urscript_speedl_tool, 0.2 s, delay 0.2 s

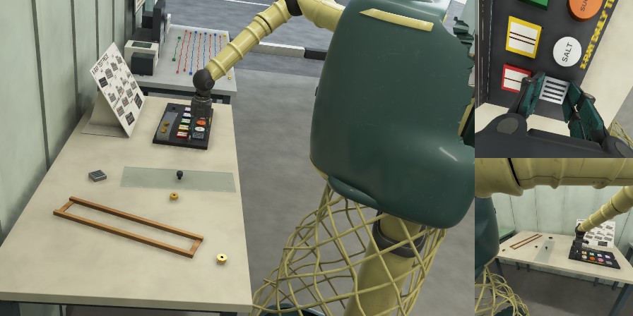R -55 797 1617, 0 100 0, 100 0 -1, 43. Base. Camera 835, 6 48 87, 99 -13 0

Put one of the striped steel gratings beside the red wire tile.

speedl(in_tool([0.000, 0.000, 0.000, -0.02, 0.03, 0.00]), a=5)
rq_move(121)
set_base([0.000, 0.000, 0.00])
